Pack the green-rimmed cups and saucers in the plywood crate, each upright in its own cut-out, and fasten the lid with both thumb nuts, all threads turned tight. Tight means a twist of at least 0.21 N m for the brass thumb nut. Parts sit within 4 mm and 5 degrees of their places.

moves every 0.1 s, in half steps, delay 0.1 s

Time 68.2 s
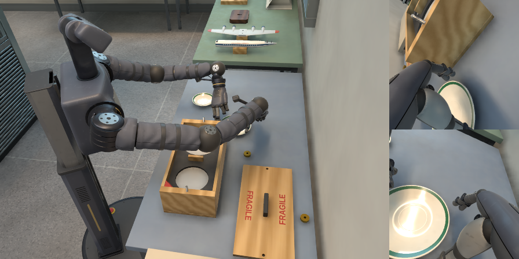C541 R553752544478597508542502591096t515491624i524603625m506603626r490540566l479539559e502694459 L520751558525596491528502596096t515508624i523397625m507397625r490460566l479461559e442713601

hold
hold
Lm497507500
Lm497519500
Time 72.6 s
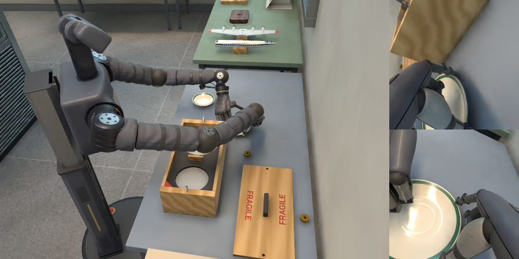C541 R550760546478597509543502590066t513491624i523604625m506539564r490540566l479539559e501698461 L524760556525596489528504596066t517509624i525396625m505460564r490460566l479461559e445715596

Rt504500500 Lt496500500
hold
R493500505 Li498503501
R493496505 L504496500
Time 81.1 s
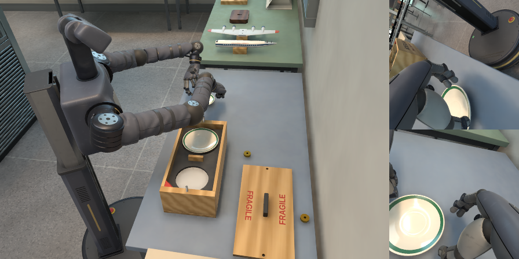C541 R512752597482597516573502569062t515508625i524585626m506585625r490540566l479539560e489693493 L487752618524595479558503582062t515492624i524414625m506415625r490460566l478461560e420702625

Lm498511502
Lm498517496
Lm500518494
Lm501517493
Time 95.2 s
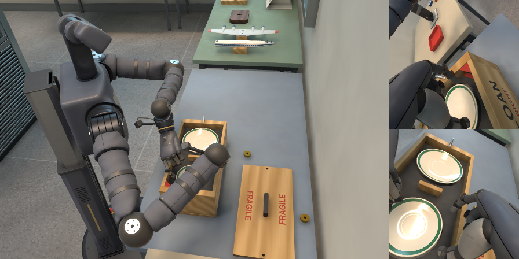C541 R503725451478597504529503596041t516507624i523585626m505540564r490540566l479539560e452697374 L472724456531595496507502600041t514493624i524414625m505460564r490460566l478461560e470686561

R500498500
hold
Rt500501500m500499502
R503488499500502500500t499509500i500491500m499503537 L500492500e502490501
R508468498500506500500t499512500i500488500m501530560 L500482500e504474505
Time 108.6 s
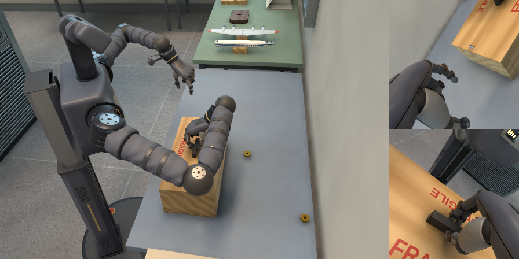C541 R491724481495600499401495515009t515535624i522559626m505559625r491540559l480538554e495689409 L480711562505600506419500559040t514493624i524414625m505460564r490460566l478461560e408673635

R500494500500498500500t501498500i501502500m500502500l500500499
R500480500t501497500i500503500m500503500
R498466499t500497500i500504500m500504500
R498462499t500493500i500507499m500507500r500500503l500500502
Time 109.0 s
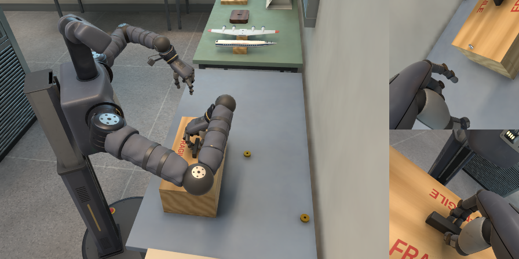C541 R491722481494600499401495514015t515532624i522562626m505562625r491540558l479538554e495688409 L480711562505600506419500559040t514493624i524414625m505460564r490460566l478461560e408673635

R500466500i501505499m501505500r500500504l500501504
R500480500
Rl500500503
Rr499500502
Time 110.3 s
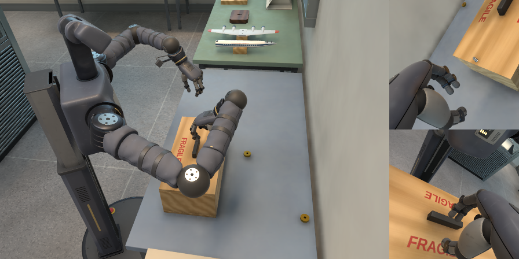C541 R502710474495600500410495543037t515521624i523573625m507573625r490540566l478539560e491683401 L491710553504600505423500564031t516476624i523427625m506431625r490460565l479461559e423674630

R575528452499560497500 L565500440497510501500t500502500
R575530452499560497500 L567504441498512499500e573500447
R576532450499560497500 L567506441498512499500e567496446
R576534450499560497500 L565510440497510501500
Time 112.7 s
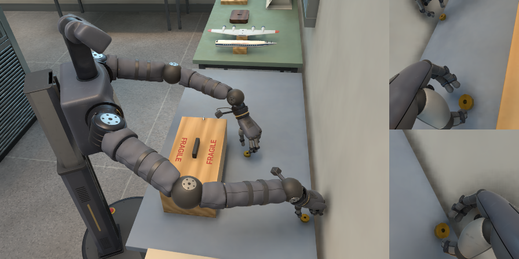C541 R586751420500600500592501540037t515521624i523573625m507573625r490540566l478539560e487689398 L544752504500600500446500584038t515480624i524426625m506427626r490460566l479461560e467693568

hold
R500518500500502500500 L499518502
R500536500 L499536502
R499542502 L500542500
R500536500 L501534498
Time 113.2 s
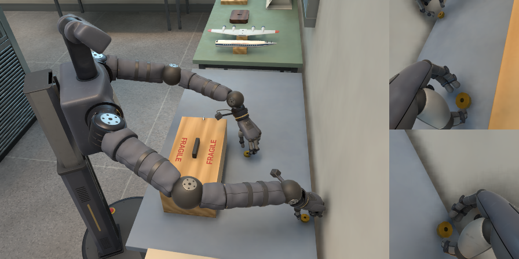C541 R585755420499600500592501539037t515521624i523573625m507573625r490540566l478539560e488691399 L544755504500600500446500584038t515480624i524426625m506427626r490460566l479461560e467695567

R499522502 L500520500
L499506502
hold
hold
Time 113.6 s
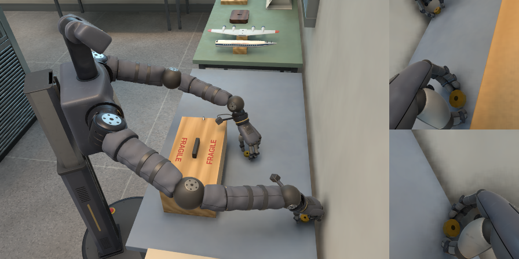C541 R586760421499600500592501539037t515521624i523573625m507573625r490540566l478539560e488693400 L544760504500600500446500584038t515480624i524426625m506427626r490460566l479461560e466698565

Rt500503500i500497500m500496500 Lt500496500i500504500m500505500
Ri500496500m500495500 Li500505500m500506500
Rt500503500m500495500 Lt500496500i500505500m500506500
Rt500503500i500496500m500495500 Lt500496500i500505500m500506500
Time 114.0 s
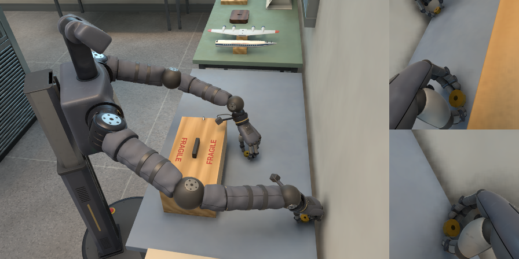C541 R586760421500600500592501539031t515523624i523570625m507569625r490540566l478539560e488693400 L544760504500600500446500584030t515477624i524431625m506432626r490460566l479461560e466698565

Ri500496500m500495500 Li500505500m500506499
Rt500502500i500496500m500498500 Lt500501500i500505500m500501499
Rt500498501i500496501m500501500 Lt500499500i500501500m500502499
Ri500496500 Lt500493499i500502499m500504499r500500499l500500499
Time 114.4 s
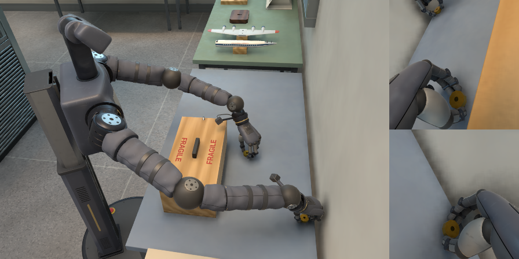C541 R586760421500600500592501539027t515524624i523566625m507566626r490540566l478539560e488693400 L544760504500600500446500584027t515477624i524435626m506435625r490460566l479461560e466698565

Ri500495500 Lt501487497i499504498m500506498r500500497l501500497
Rt500505499i500498499m499497499
Rt501510498i500497499m499495499r500500498l501501498 Li499505499m500506498r500500497l501500497
Rt501508498m500496499r500500497 Lt500490498r500500497l501500497
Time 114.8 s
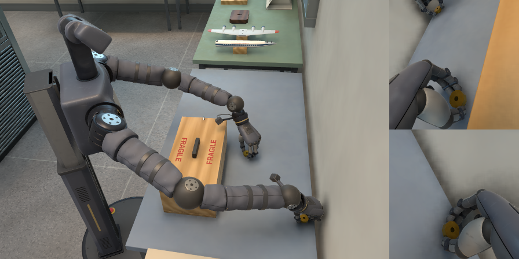C541 R586760421500600500592501539026t515524624i524563625m506566625r490540566l478539559e488693400 L544760504500600500445500584024t516474624i524435625m506436625r490460563l479461557e466698565

R500496500500498500500i499496499r500500497l501500497 L500496500r500500497
R495476504500494500500t500508499i499495499m500496499r500500497l500500498 L499480502500498500500t500489498r500500497l500500498
R490450510500488500500t500509498i499495498m500496498r500500497l500500498 L500460509500494500500m500506498r500499497l500500498
R472434526500470500500r500500497l501500498 L500442532500478500500l500499498e501460556
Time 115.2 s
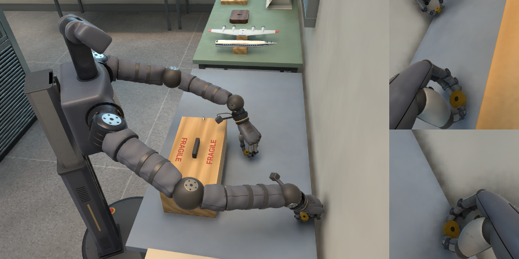C541 R585757421499600500591501542024t515525624i524563625m506565625r490540562l479539556e488692400 L544758504500600500445500583024t516475624i524435625m506436626r490460560l479461554e466697566

R454428541501450498500t501511498i499494498m500494498r500500497l501501498 L499430555500462500500t500488497i499506498r500499498l500499498
R445436550500440500500t501513497i499493498l500501498 L497434571500452500500t501486496i499507498m500507497r500499498
R446446552500436500500t501514497m499493498r500501497l500500498e495482488 L497444576500448500500m500508497l500499499
R446456552502436501500t501515496i499492498l500500498e500484496 L497452576500446500500r499499499
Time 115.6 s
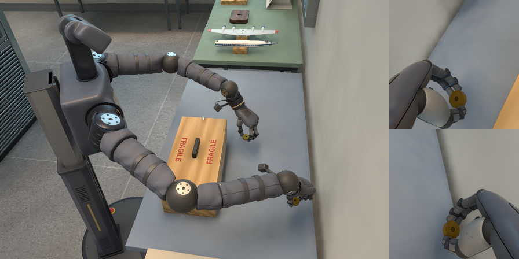C541 R575743430500600499570500572023t515525624i524562625m507564625r490540559l479540553e484688394 L544744517500600500423500564024t515474624i524435625m507436625r490459557l479460552e465687581

R444460551502436501500l500501498 L493456574500446500500r499499499l500499499
R444462551499436502500r500501499 L488460571499446502500l500499499
R446462552499436502500l500501499 L485462569499446502500
R446464552502436501500 L480464569500446500500
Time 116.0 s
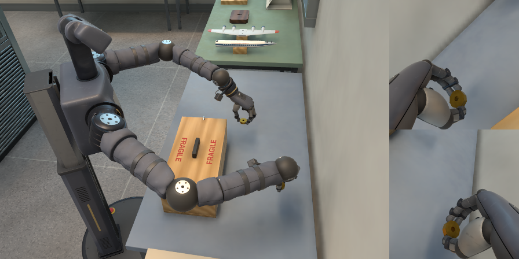C541 R564735441501600499529501596023t515525624i524562625m506564625r490542557l478541551e484685393 L542735533500600500404500528024t516474624i524435625m507436625r490458556l478458551e461679594

R445468554502434501500t501514497m500493497r499501499 L477466567500446500500e482472533
R444470551499436502500 L472466562499446502500e481472531
R444468551501436503500 L467468559499446502500e483474527
R444470551501436503500 L461470558500446500500
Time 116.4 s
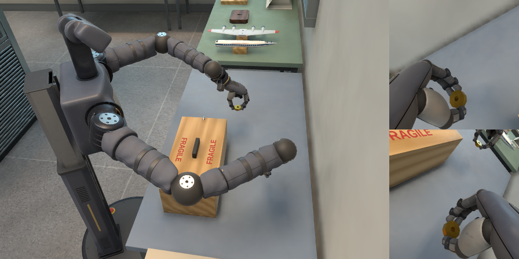C541 R552728452501600499481501598023t515525624i524562625m506564625r490542556l478542551e488684397 L537727547500600500401500488024t516474624i524435625m507436625r490458556l478458551e456673602

R445472554500436500500 L456470558502446501500
R446472552500436500500e526490535 L453470556501446503500
R446472552499438502500e525488537 L449472552499446502500
R446474552499438502500e525494541 L445474550499446502500
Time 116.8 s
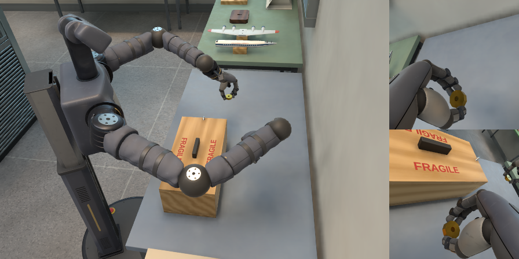C541 R540721463501600500437501578023t515525624i524562625m506564625r490542556l478542551e493683404 L528721560500600500414500449024t516474624i524435625m507436625r490458556l478458551e452669608

R444474551499438502500e524496543 L442474548501446503500
R448474549500438500500e522484539 L444474544501450503500
R452478545502444501500e523468538 L448478540499454502500
R463484534499458502500e517464528 L459484528499466502500e491484509
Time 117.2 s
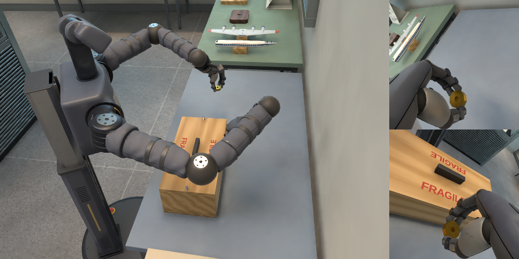C541 R529716474501600500409501541023t515525624i524562625m506564625r490542556l478542551e498681412 L515715570501600500439500420024t516474624i524435625m507436625r490458556l478458551e448666612

R474488522499472502500e510470519 L472490517501478503500e493480505
R487494511500486500500e507484513 L487496507501488503500e497486501
Re503494504
R501500498502500501500
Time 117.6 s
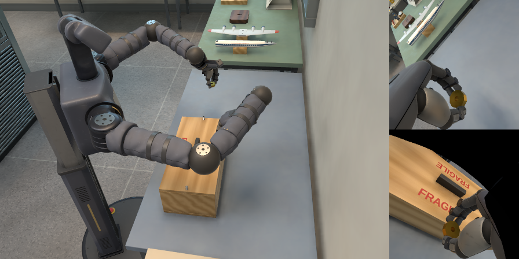C541 R524714479501600500403501524023t515525624i524562625m506564625r490542556l478542551e500675417 L510714574500600500452500412024t516474624i524435625m507436625r490458556l478458551e446663613

L500500500
hold
B499500499
B493500490
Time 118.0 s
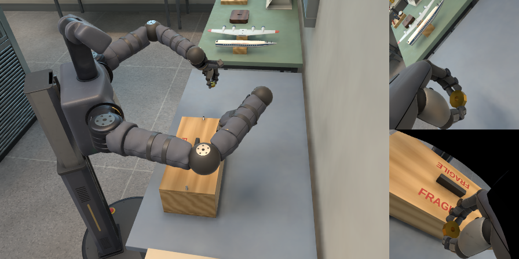C541 R524714478500600500403500524023t515525624i524562625m506564625r490542556l478542551e500675417 L511714574500600500452500412024t516474624i524435625m507436625r490458556l478458551e446663613

B483500474
L496496495 B471501456
R491496491 L493492492 B462502442
B457503435
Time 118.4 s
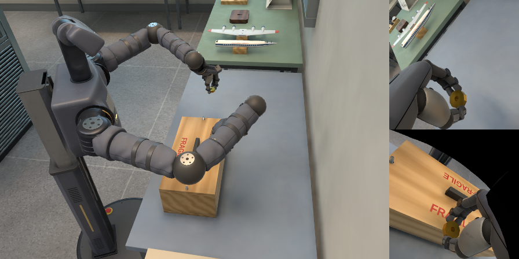C541 R514715464500600500405500532023t515525624i524562625m506564625r490542556l478542551e488675408 L509714561499600499444499417024t516474624i524435625m507436625r490458556l478458551e447663607

L496496495 B457503436
B461502444
B469501457
R503500506 B480501472
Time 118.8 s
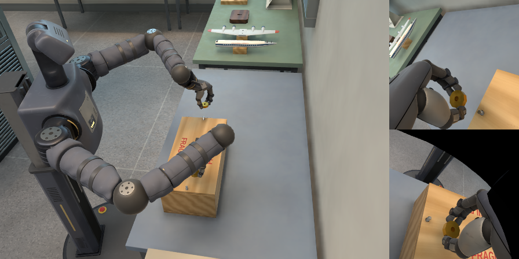C541 R487714437501600501413500549023t515525624i524562625m506564625r490542556l478542551e452675386 L500713533500600500430500428024t516474624i524435625m507436625r490458556l478458551e450663590

L504502505 B492501488
R507502504 L506502506
L506504506
hold
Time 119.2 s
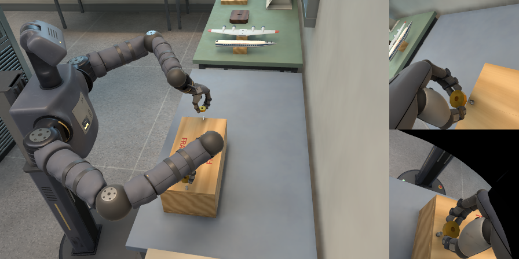C541 R483714433500600501415500552023t515525624i524562625m506564625r490542556l478542551e441675382 L499714528500600500428500431024t516474624i524435625m507436625r490458556l478458551e449663585

hold
hold
hold
hold
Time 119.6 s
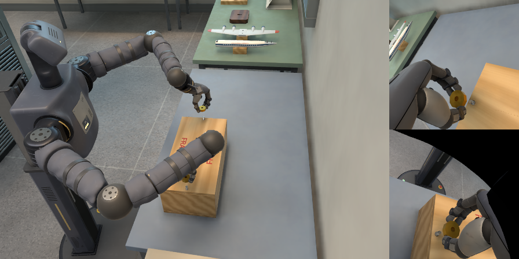C541 R482714434500600500415500552023t515525624i524562625m506564625r490542556l478542551e442675382 L498714529500600500428500431024t516474624i524435625m507436625r490458556l478458551e449663586

hold
hold
B500500500
R498504499 L499504497
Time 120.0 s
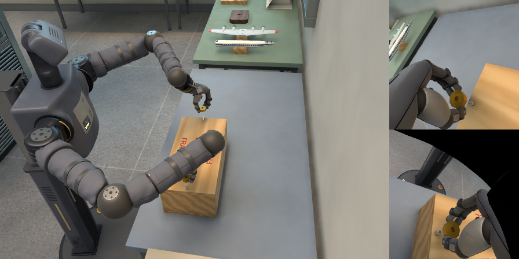C541 R483714434500600500415500552023t515525624i524562625m506564625r490542556l478542551e442675382 L499714529500600500428500431024t516474624i524435625m507436625r490458556l478458551e449663586

R498510499 L501510498
R498512499 L501512498
R498510499 L501510498
R497510498500502500500 L501510498500502500500
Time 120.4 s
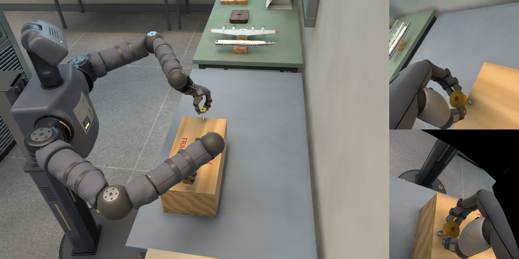C541 R482716434500600500415500552023t515525624i524562625m506564625r490542556l478542551e441676382 L499716528500600500428500431024t516474624i524435625m507436625r490458556l478458551e449664586

R497510498 L501510498
R498510499 L501510498
R498510499 L501510498
R500510500 L500510500
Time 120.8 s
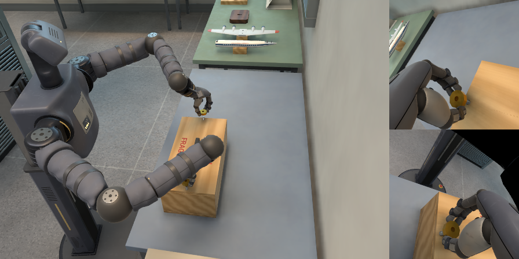C541 R482719433500600500415500553023t515525624i524562625m506564625r490542556l478542551e441677381 L499718528499600500427500431024t516474624i524435625m507436625r490458556l478458551e450665585

R500510500 L498510499
R499510502 L498510499
R497510501 L500510500
R500510500 L499510502
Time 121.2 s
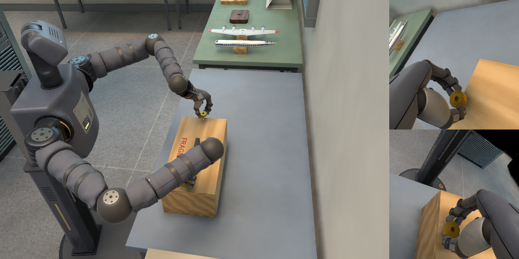C541 R482721433500600500415500553023t515525624i524562625m506564625r490542556l478542551e441678381 L499721528500600500427500431024t516474624i524435625m507436625r490458556l478458551e450667585

R500512500 L499510502t501485496m499507498r500499500
R500512500 L500512500
R500510500 L500512500
R500508500 L498508499
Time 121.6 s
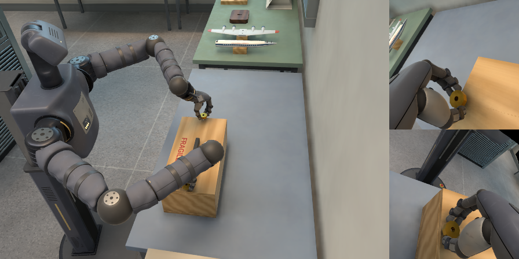C541 R482724433500600500415500553023t515525624i524562625m506564625r490542556l478542551e441679381 L499723528499600500427500431024t516474624i524435625m506436626r490457556l478458551e450668585

hold
hold
L500500500
hold
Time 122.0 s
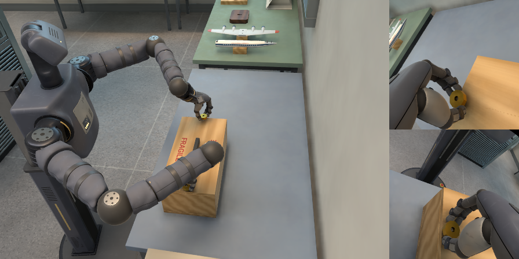C541 R482724433500600500415500553023t515525624i524562625m506564625r490542556l478542551e440680381 L499724528500600500427500431024t516474624i524435625m506436626r490457556l478458551e450669585

R497502501t501508499i499496499m500496499 Lt500492499i500504499m500504499
R496502503t500501500i500499500m500499500 L501498503t500499500i500501500m500501500
R496500503t500499500i500502500m500502500 L503498504t500501500i500499500m500499500
R496500503t500498500i500503500m500503500 L503500504t500502500i500497500m500497500
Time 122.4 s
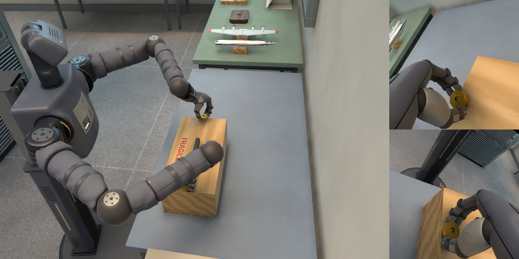C541 R482724433500600500415500553025t515523625i524562625m506564625r490542556l478542551e440680381 L499724528500600500427500431026t516476624i524434626m506436626r490457556l478458551e450669585

R488500500t500498500i500505500m500505500 L501500514t500502500i500496500m500496500
R471500495t500495499i500510500m500508500r500499502l500499501 L500500532t500506500i500492500m500490500r500501502l500501501
R455498498t501493499i500512500m500510500r500499504l500499504 L505500544t499508499i500491500m500489499r500503503l500501504
R450498511t502496499l500499503e479496477 L519500545t498505499r500502506l501502506e485496526
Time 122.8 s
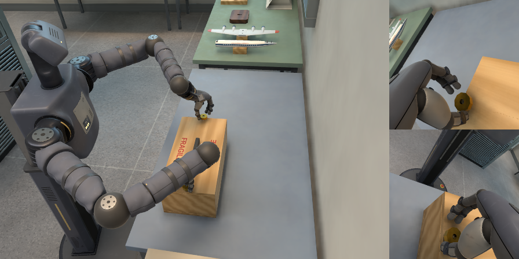C541 R478724433500600500415500553042t514513625i524570625m506571625r490542557l478541552e439680379 L500724532499600500427500432043t516485625i524428626m506428626r490458557l478459551e449669588

R462500527i500505500r500499506l501499505 L534500533t498501499r500500504l500500504e494494510
R482500540t499505500e504500505 L543500513t500496500r500500503l500500503e505496491
R504500543t497507500r500499505l500500503 L542500491t503493500r500500502
R526500535t492507500r500500502l500500502 L529500468t508492501m500501500r500500502l500500502
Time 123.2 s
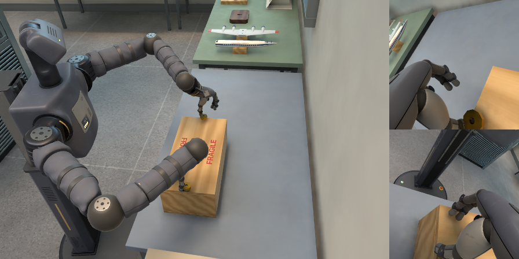C541 R471724438500600500415500553050t523512624i524577625m506577625r490540563l478540557e436679376 L506724537499600500427500432054t506492623i524423626m506422625r490459562l478460557e447668590

R546502516t490502500r500500502 L514500455t514494501r500500502l501500501
R551504490t491498500 L490500449t518498502r500500502l501500501
R542504466t495495500l501500501 L473500450t519505503
R520502452t499495500 L459500463t518517504r500500501l500501501
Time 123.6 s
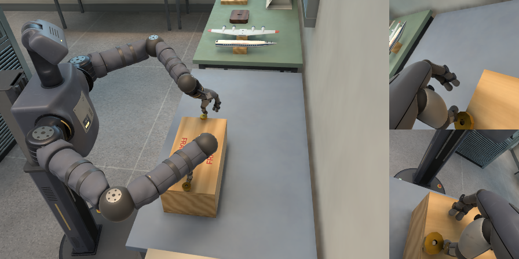C541 R479724441500600500415500553044t512518624i524577625m506577625r490540566l478540559e441680382 L507724533500600500427500431027t508465620i524423626m506423625r490459565l479460558e450668586

R496500454t502496500 L454502488500500500500t513527505
R472496468t504498501 L459502516t505537506e484496528
R456496492t503501500l500499500 L481504542t497532503
R457498515t502502500e481498480 L515502547t492513500
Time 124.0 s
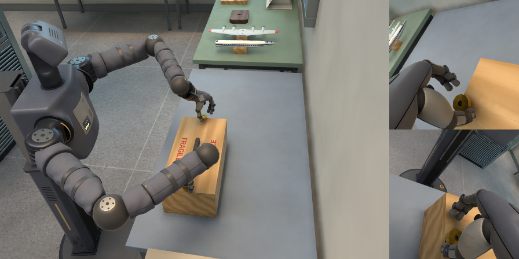C541 R477724432500600501415500553048t514514624i524577625m506577625r490540566l479540559e438680378 L500724532500600500427500432052t528490625i524423626m506423625r490459566l478461559e449668587

R469500531t501504500e491494491 L536504534t490493500
R484502541t499506500 L542502512t493485500
R502500542t496507500 L541498493t496477500
R528500536t494504500 L533500473t505476500
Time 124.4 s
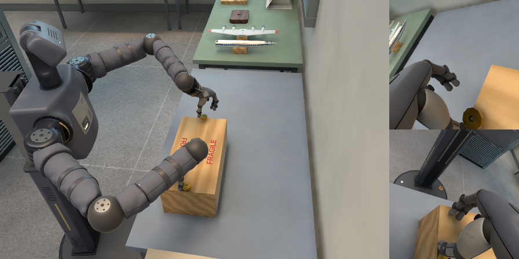C541 R471724438501600500415500553046t520516624i524577625m506577625r490540566l478539559e436680376 L505724537499600500426500432061t506499623i524423626m506423625r490459566l478461559e447669591

R544502515t494501500 L517502457t512479500
R548504488t498497500 L492502448t517488500
R536502468 L468502455t516500501
R518500455t502495500 L454502477t509509502e499494502
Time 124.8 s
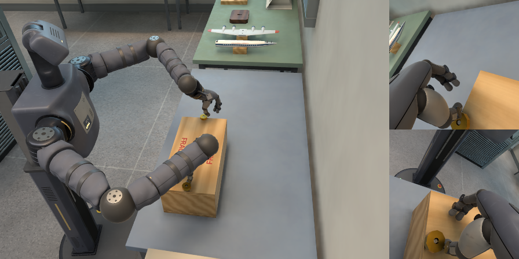C541 R480725441500600500415500552042t512520624i524577625m506577625r490540566l478539559e441680382 L507724531500600500427500432027t516465621i524423626m506423625r490459566l478461559e450669585

R494498458t505495500 L454502504t502516504
R471498470 L466502532t495519504
R459498491t504500500 L486504545t493519503
R457498515 L511506550t489511501
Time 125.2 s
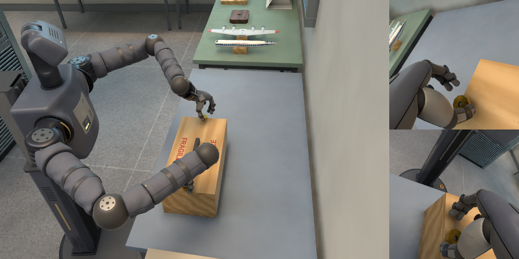C541 R477725432500600501415500553048t515514624i524577625m506577625r490540566l478539559e438680378 L500724531500600500427500432047t530485624i524423626m506423625r490459566l478461559e449668587

R466500532t500502500 L533504539t490501500
R484502541t498502500 L544504520t490491500
R505502540t496503500e521498521 L546502496t493484500
R528502532t494502500e525492525 L534502468t501482500
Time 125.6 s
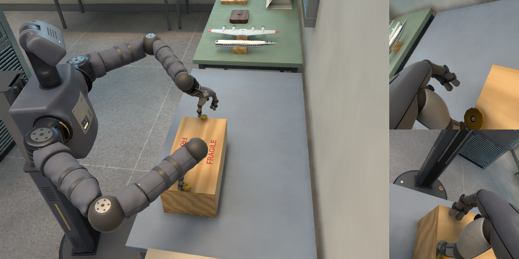C541 R471724439501600500415500553046t520516624i524577625m506577625r490540566l478539559e436681377 L506724538500600500427500432058t508496624i524423626m506423625r490459566l478461559e447669591

R543502513t493500500e526496528 L512502454t508485500
R548502488t494497501 L489500450t514490501
R541504468t497495501 L472500455t519499503
R522504453t500493501 L458502468t517511504
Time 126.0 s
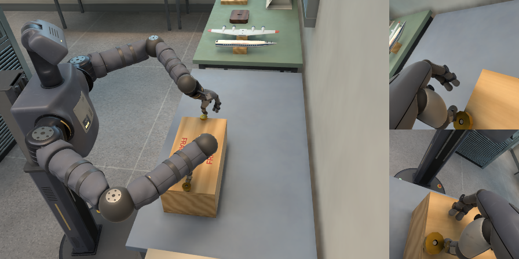C541 R479724441500600500415500552042t511520624i524577625m506577625r490540566l478539559e441680382 L507725532500600500427500432026t506464619i524423626m506423625r490459566l478461559e450669586

R496500454t502495500 L455502491t512522505
R470496467t503497500 L463502514t508532507e485496526
R457496487t503500500 L479500525t502541508
R452498508t503503500 L501502528t497545507
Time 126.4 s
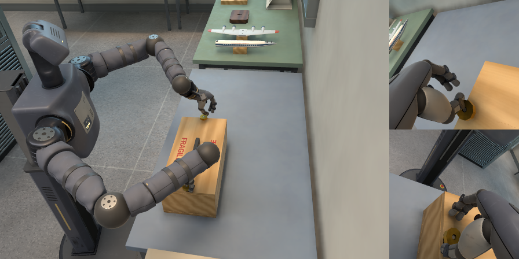C541 R478725433500600500415500553050t513512625i524577625m506577625r490540566l478539559e438680378 L502724534501600500428501431020t527458618i524423626m506423625r490459566l478461559e448669588

R460500526 L519504520t494547504
R478500540t500509499 L528508504t491543500
R500498546t497509499 L525510484t491538497
R525500537t493507499e529494530 L514510462t487531496
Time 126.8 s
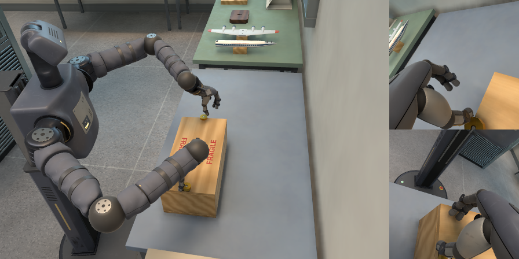C541 R471725438500600500415500553045t522517624i524577625m506577625r490540566l478539559e436681376 L508724538501600500428500431047t523485625i524423626m506423625r490459566l478461559e447668590

R540502515t492502500 L495510447t490527496
R543502488t493497500 L474510440t495525496
R535500467t496494501 L453510449t500527497e509502484
R516498454t500494501 L440510464t503529498e500498500
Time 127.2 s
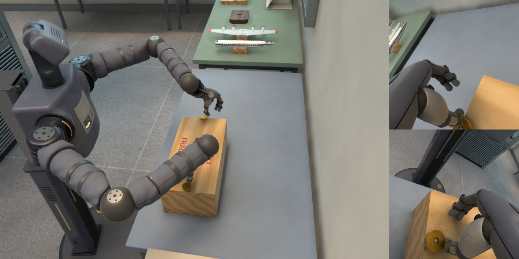C541 R480725441500600500415500553040t512522623i524577625m506577625r490540566l478539559e441680382 L509724533501600500428500431035t511473623i524423626m506423625r490459566l478461559e450669585

R503498458t502495501 L438508475t502533500
R502498471t504497500 L453504485t494520498
R511496492 L481498494t499492501
R512500502t502500500 Lt500484502
